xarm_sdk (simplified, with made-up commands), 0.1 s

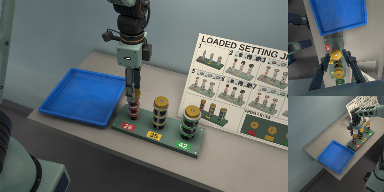R 391 -196 154, 0 -1 -100, 100 -2 0, 52. Base. Camera -133 -333 653, 70 14 -70, 22 -98 2
arm.set_servo_cartesian([390.6, -195.6, 154.1, 180.0, 0.7, 88.7])
arm.set_gripper_position(321)
base.move(0.0, 0.0, 0.0)

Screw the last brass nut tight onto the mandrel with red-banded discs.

arm.set_servo_cartesian([390.6, -195.6, 153.1, 180.2, 0.3, 118.2])
